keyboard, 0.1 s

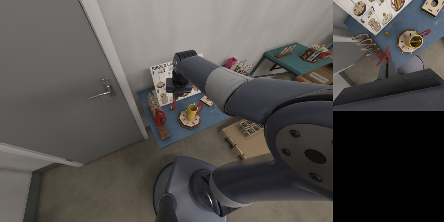R 47 433 379, -7 98 20, 100 7 2, 4. Base. Camera 716, 0 83 56, 100 0 0

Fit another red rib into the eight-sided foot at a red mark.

> d7 f6 w6 k1 e11 j2 x4
